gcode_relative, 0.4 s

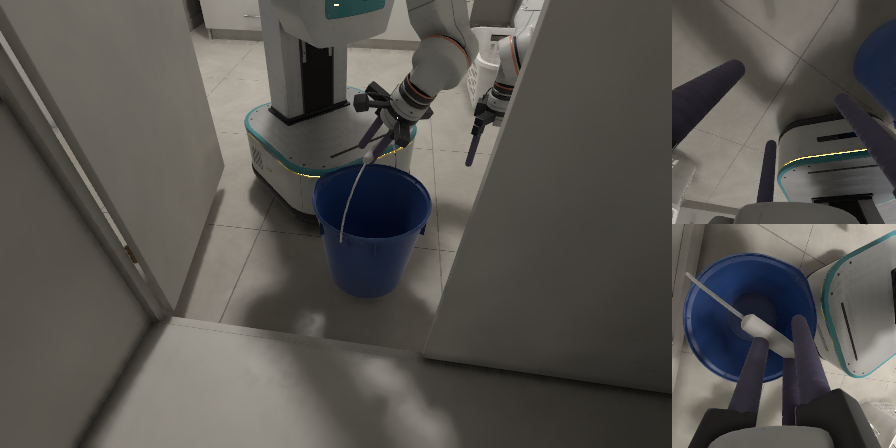R 438 -197 439, -43 -19 -88, -81 -35 47, 31. L 512 133 346, 0 0 -100, 0 -100 0, 116. Camera 927 -647 862, -58 42 -69, 59 81 0

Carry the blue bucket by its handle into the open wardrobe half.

T1 G91 G1 X0.9 Y-2.1 Z2.3 A0.0 B0.0 C0.0 S20.8
